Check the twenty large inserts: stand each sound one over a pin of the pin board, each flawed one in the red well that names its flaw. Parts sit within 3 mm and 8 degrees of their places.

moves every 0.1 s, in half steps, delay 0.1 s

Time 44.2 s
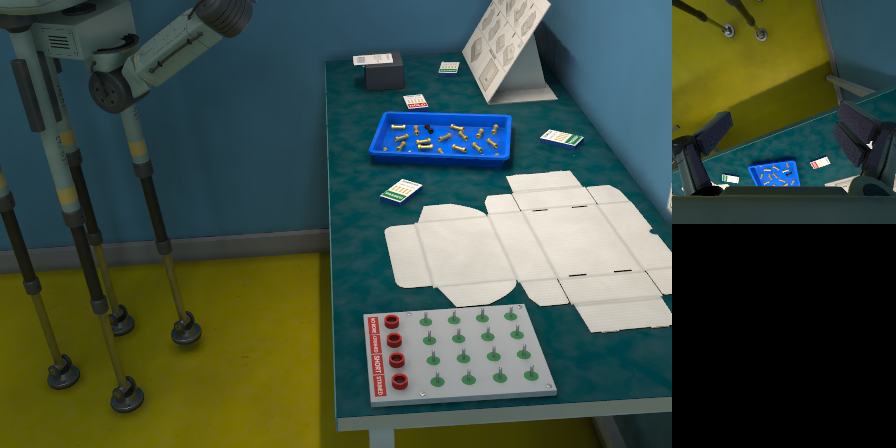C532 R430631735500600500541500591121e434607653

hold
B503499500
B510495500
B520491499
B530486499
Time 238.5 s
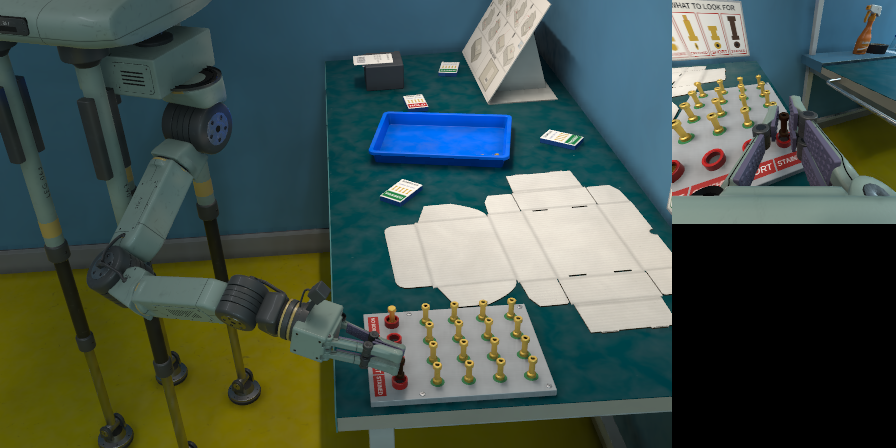C532 R509689464592521468467500406013e385699540

R502518501499500502500
R500514500
R500510500
R500506500
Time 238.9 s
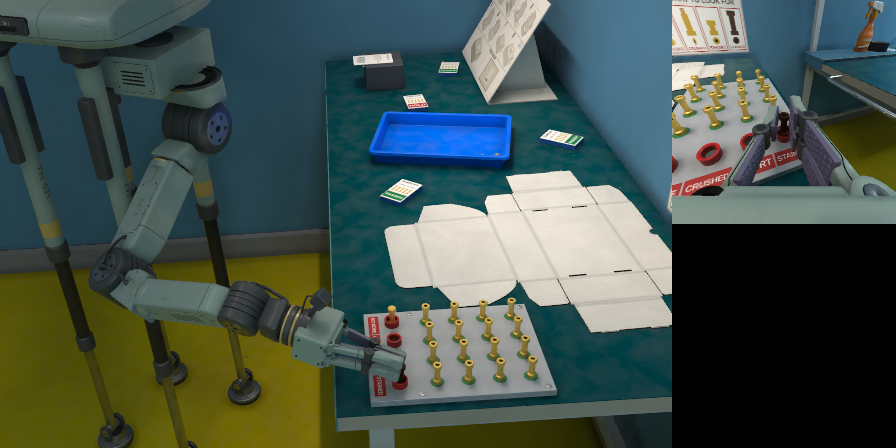C532 R509692464592522468467499406013e386700540

R500504500501500498510
R500502500500500500509
hold
hold
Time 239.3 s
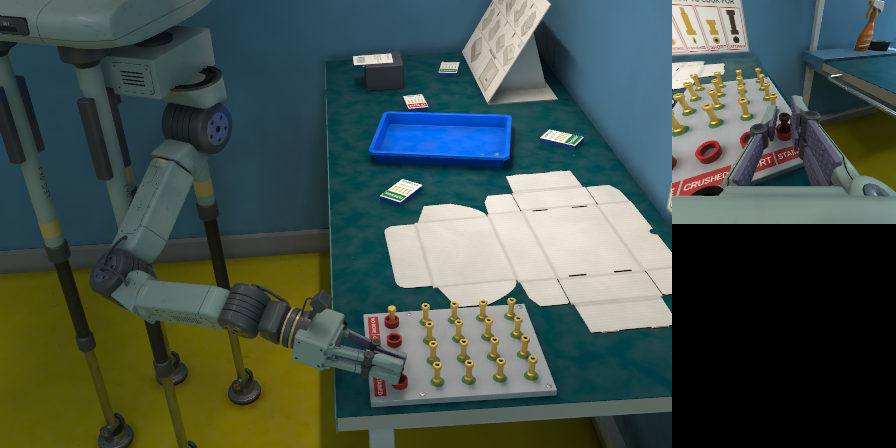C532 R509693464592521468467500406021e386701541

R500496500
R495484504
R490468510502498501500
R497456530506496505500
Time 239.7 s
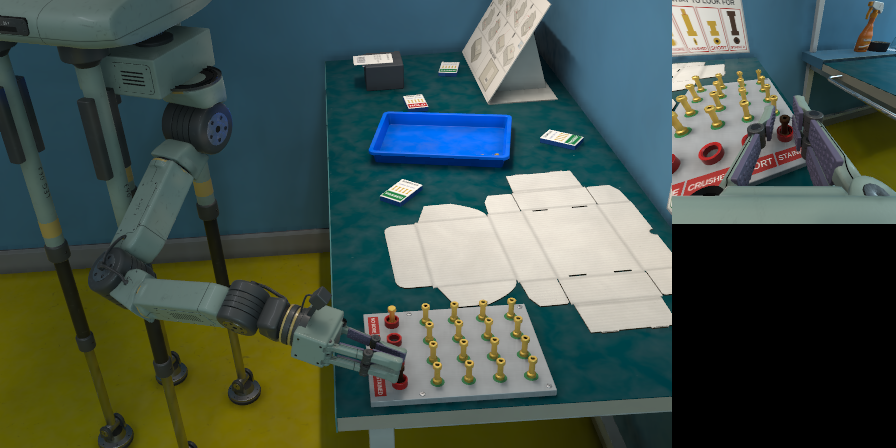C532 R508691464592522468467500406023e385700541

R511454556510492510500
R525456583516488515500
R531462600519486519500
R535470611519484521500
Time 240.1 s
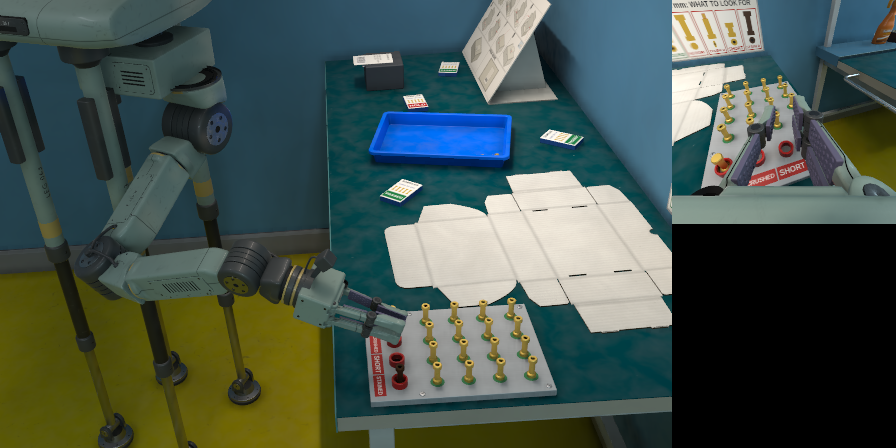C532 R511681478592532476473506404023e382692538

R539476616521484523497
R542480618519484524500
R542482618518484526500
R542484618517484527500
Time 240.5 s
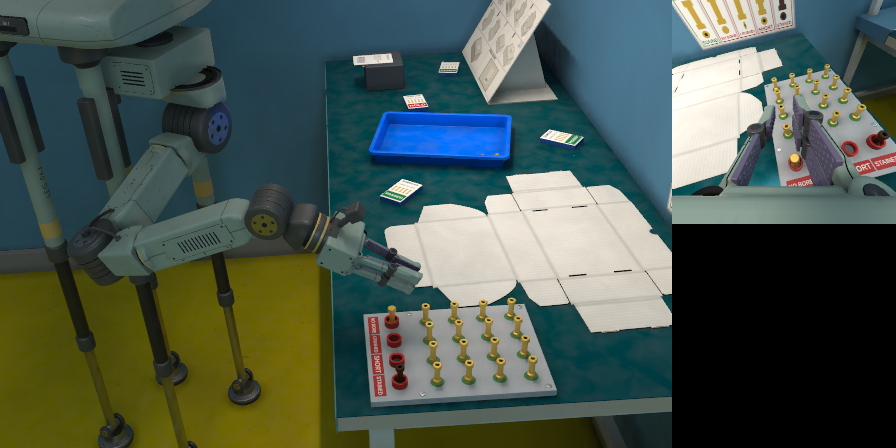C532 R519676502587549491481515403023e384679532

R542488618517486527500
R543490617514488528500
R543492617513488527500
R543494617510488527500
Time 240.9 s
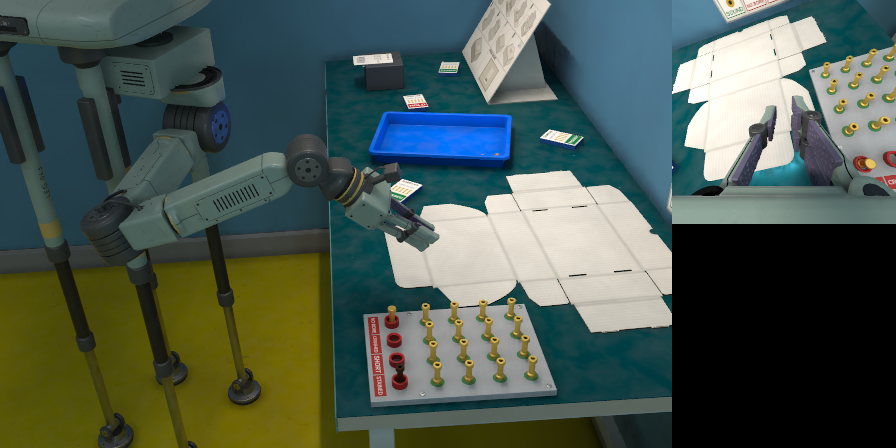C532 R528674527575566505486523404020e395664525

R544494619509488529500
R545496618507488530500
R545498621506490529500
R545500621504490528500
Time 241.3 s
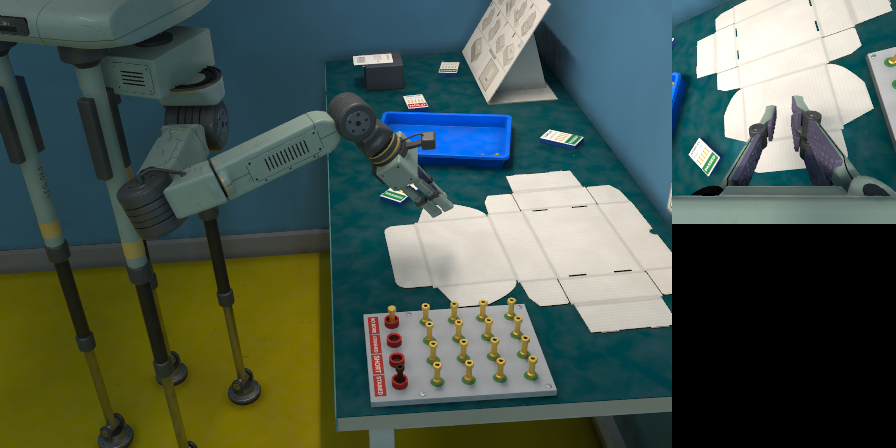C532 R538673552558580515489526404020e414650521

R545500621503490530500
R545502621500492530500
R547504622499492529500
R545506621497492528500
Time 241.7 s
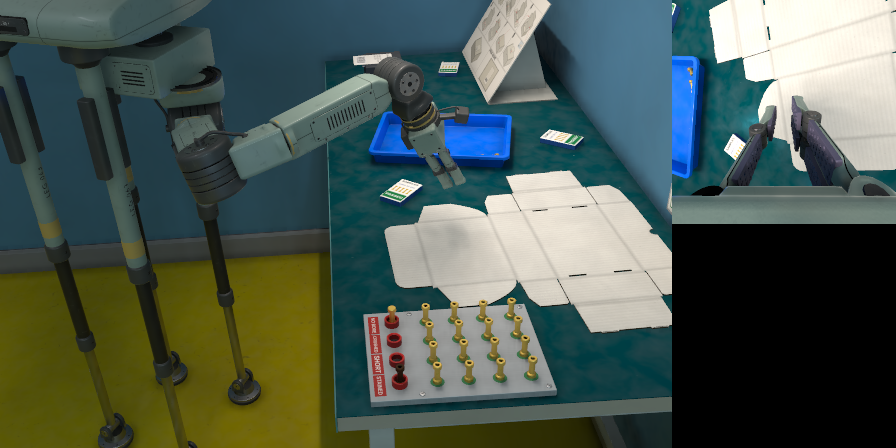C532 R547673577539590519489525404020e440637526

R545508621495492526500
R545510621494494525500
R544512619492494524500
R545514621489494524500
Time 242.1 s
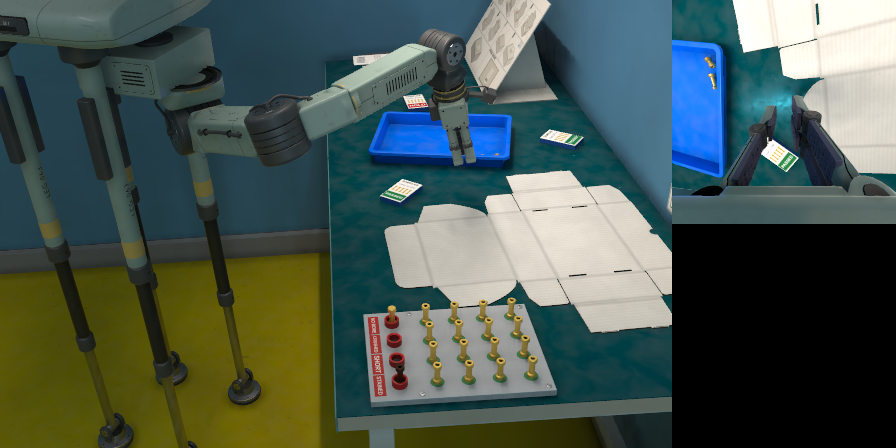C532 R557675603519597517490519402020e468629540

R544518619489494524500
R544522619489494522500
R541528613489494519500
R536532599488494516500
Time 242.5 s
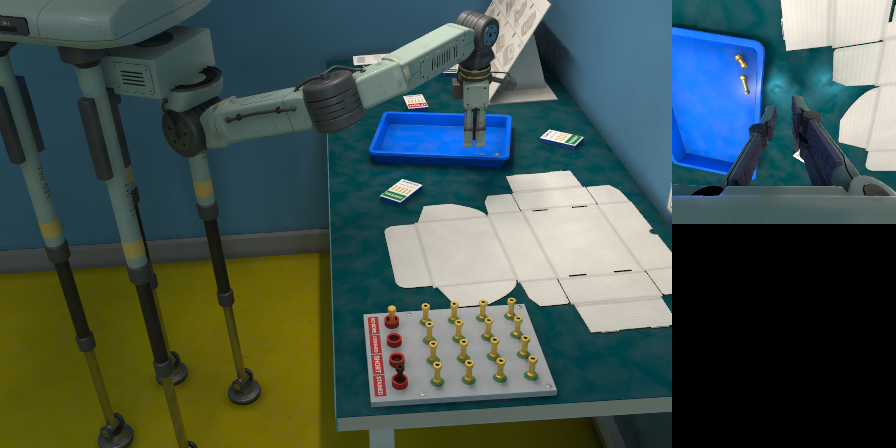C532 R566679628500600510492510401020e492628566

R533536587488494513500
R524538565488496509500
R517540547494498505500
R511536526496498502500
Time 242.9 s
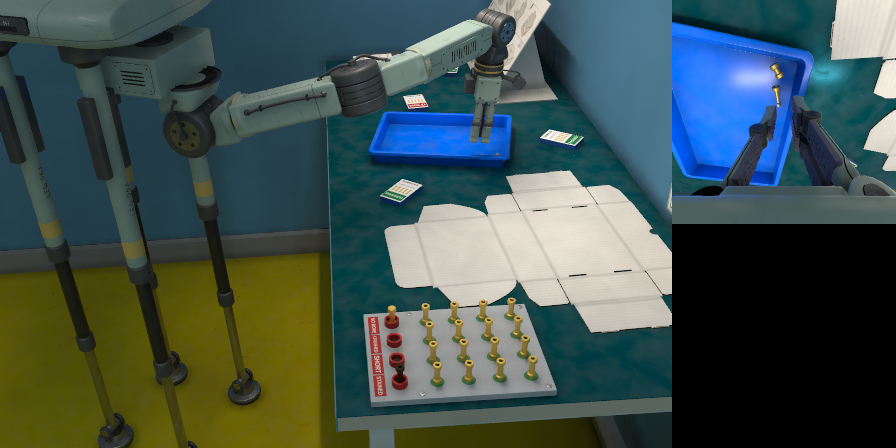C532 R572686645490600501495501400020e504632591

R506530512
hold
R500504500
hold
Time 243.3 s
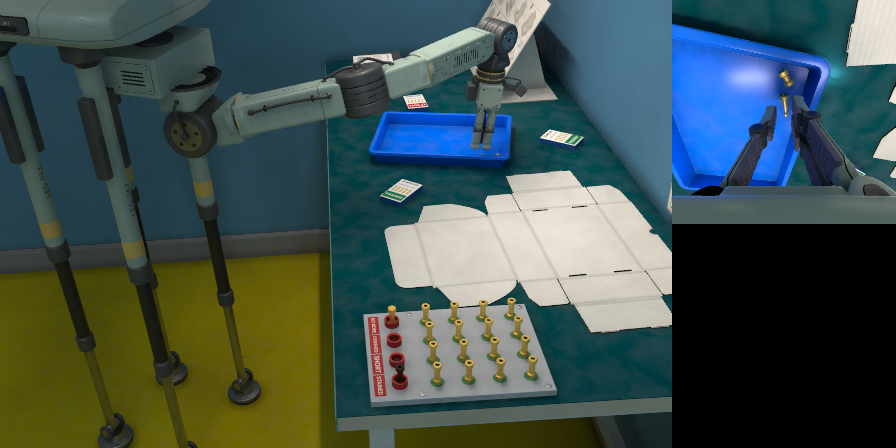C532 R573691647490599500496500400020e505636596

hold
R500514500
R500528500
R500536500
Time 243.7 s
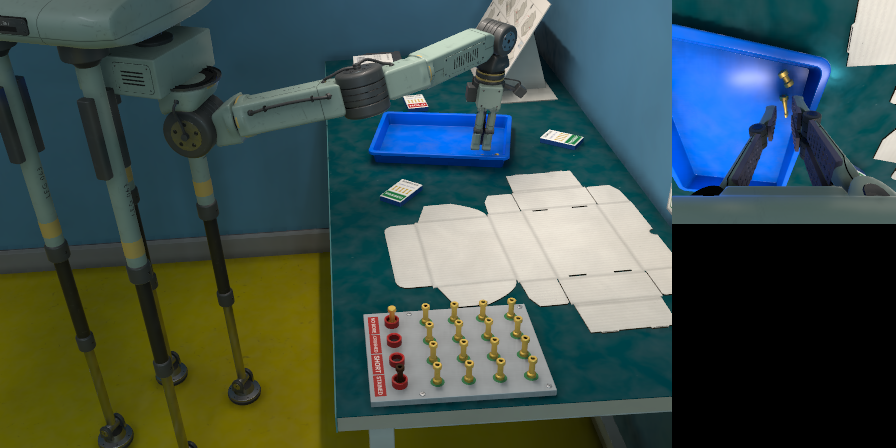C532 R573693647490599500496500400020e505636596

R500534500
R500526500
R500516500500500500489
hold
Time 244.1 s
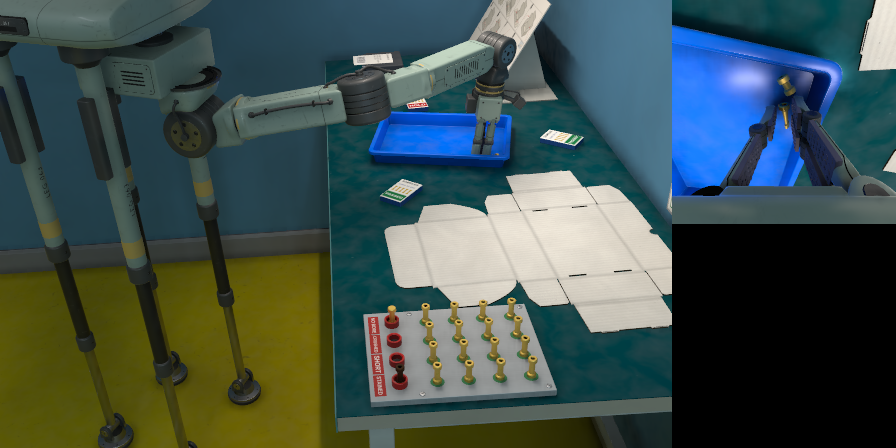C532 R573699647490599500496500400019e506639595

hold
hold
hold
hold
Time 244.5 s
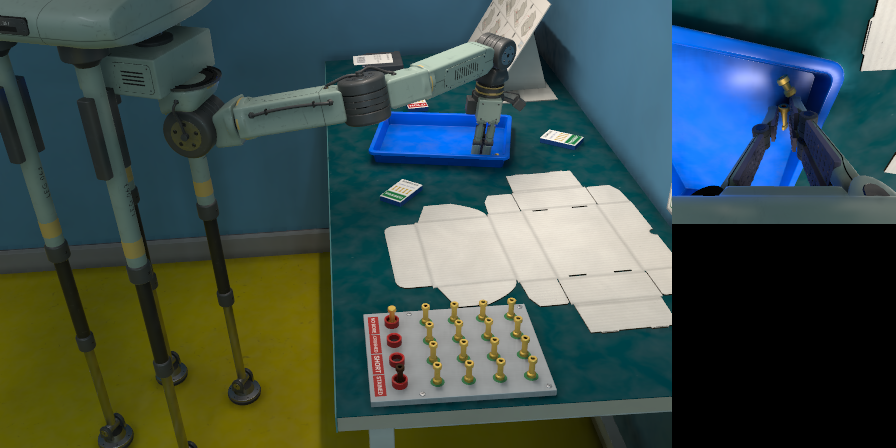C532 R573700647490599500496500400014e506640595

R500500500500500500504
R500496500
R500494500500502500500
R499494502500514500500
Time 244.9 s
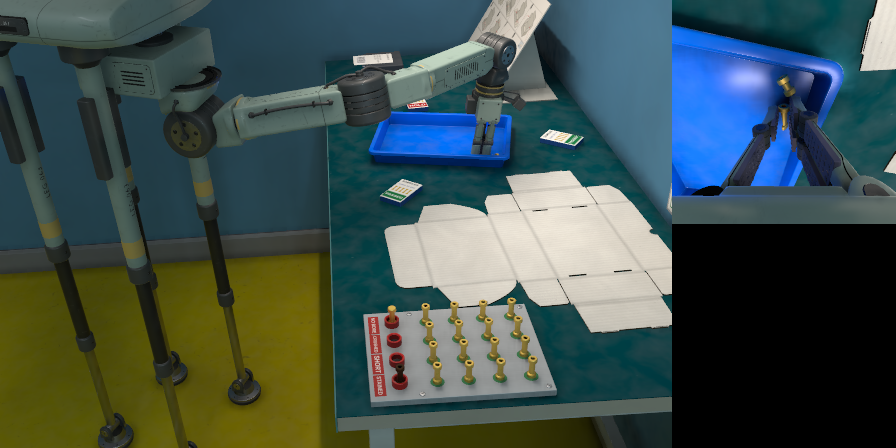C532 R573699647490599500496500400014e506639595

R498496503500528500500
R498498506500534500500
R496498505500536500500
R496500505500536500500
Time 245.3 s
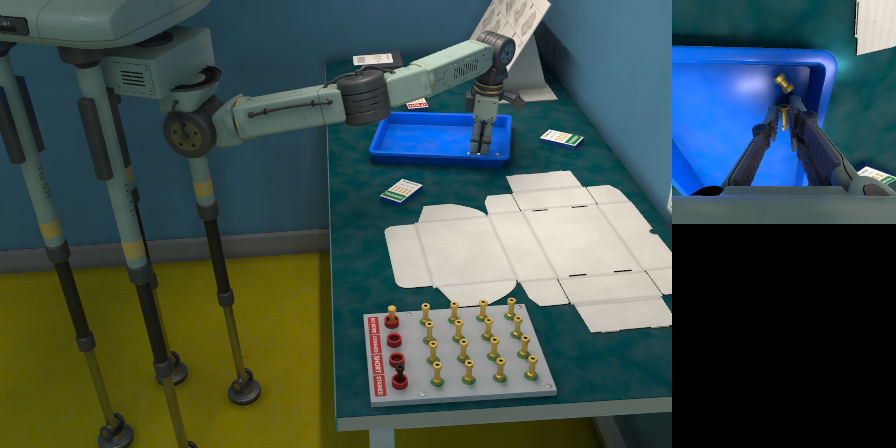C532 R573699648490599502476500403014e506639594

R496500505502536501500
R498500506502534501500
R499500504500532500500
R498502503500520500500
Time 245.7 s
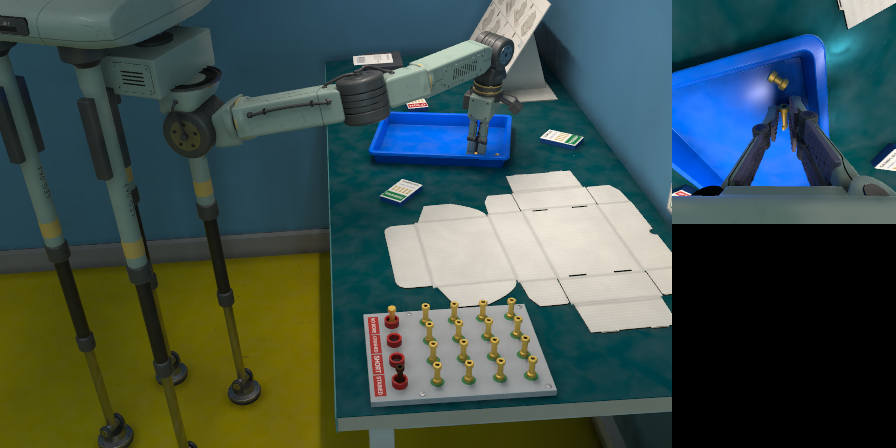C532 R572699649491599505452500412014e505638593

R499506502500508500500
R500506500
R500506500500500500510
R500502500500500500509
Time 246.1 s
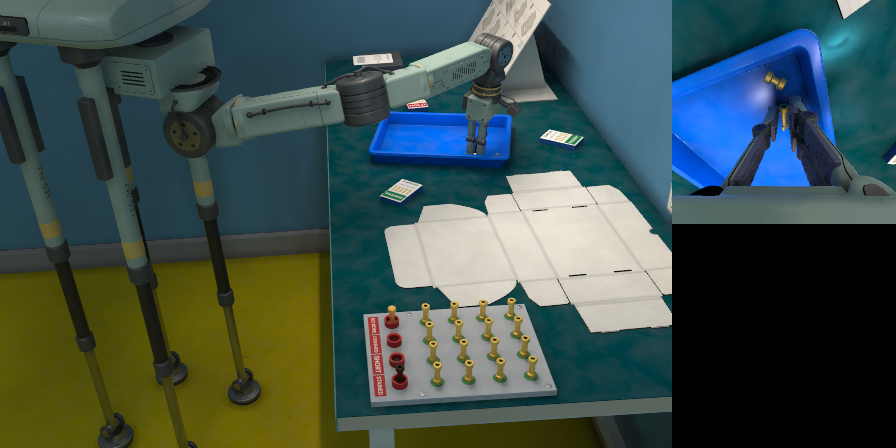C532 R572700650491599506446500416014e505638592

hold
hold
R500498500
R500492500
